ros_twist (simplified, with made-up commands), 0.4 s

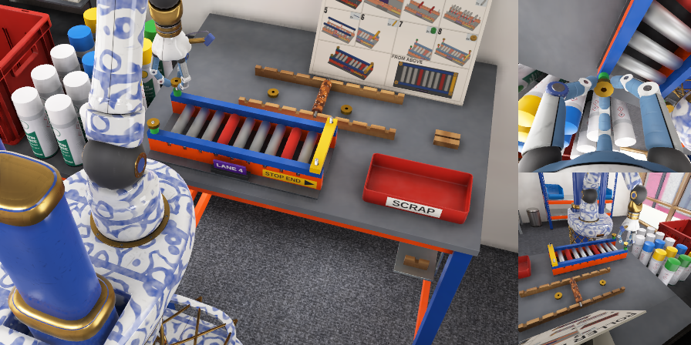R 468 100 111, 0 0 -100, -100 1 0, 24, tips 0 -20 146, 17 9 146, -18 10 145. Base. Camera -529 -518 1077, 61 25 -75, 36 -93 -1

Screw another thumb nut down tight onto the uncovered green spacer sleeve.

twist: {linear: {x: 0.000, y: 0.000, z: -0.017}, angular: {x: 0.00, y: 0.00, z: 0.00}}
gripper: {position: 0.009}
thumb: {thumb_x: 0.000, thumb_y: 0.000, thumb_z: 0.000}
index: {index_x: 0.000, index_y: 0.000, index_z: 0.000}
middle: {middle_x: 0.000, middle_y: 0.000, middle_z: 0.000}
cmd_vel: {linear: {x: 0.000, y: 0.000}, angular: {z: 0.000}}
